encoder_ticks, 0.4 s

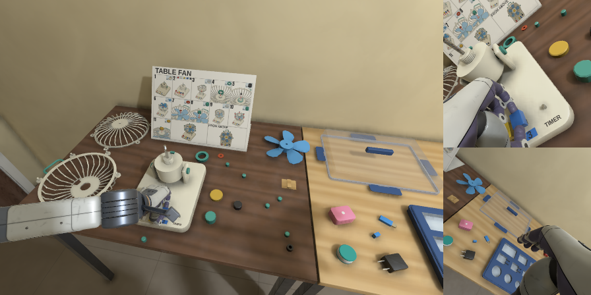R joints 96 116 -50 128 -72 91 -164, 279 -450 425, 0 0 -100, 100 0 0, 96, tips 15 -12 123, 21 106 124, 4 106 125, -13 107 122, -28 104 102. L joints 40 67 -74 130 21 -65 74, 431 242 46, 0 -1 -100, -100 1 0, 10, tips 17 -29 107, 18 -63 108, 7 -45 63, -10 -43 56, -22 -42 51. Torso joints 682. Base. Head 10 44. Camera 131 14 637, 71 13 -69, 17 -98 0
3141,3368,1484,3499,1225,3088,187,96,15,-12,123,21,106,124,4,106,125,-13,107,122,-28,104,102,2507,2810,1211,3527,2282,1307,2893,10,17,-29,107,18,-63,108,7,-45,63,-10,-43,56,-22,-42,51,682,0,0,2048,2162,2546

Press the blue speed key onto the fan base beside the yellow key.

3141,3368,1483,3499,1225,3088,187,96,15,-12,123,21,106,124,4,106,125,-13,107,122,-28,104,102,2499,2812,1204,3508,2276,1351,2865,0,17,-38,103,19,-52,103,7,-45,63,-10,-43,56,-21,-41,52,682,0,0,2048,2162,2546
